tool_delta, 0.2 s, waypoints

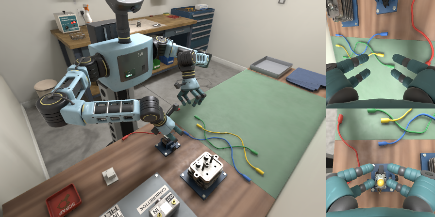R 48 538 501, 39 86 34, 66 0 -75, 23, tips 19 -20 109, 19 19 109, -19 20 109, -19 -19 109. L 147 493 631, 16 89 -42, -61 43 66, 43, tips 19 30 114, 19 -30 114, -19 -30 114, -19 30 114. Base. Camera 1460, 1 63 78, 100 -2 0

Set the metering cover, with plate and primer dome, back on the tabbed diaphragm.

R504500493500500500518t500490505i500510505m500510504r500490504 L500500500500500500501t500500500i500500500m500500500r500500500
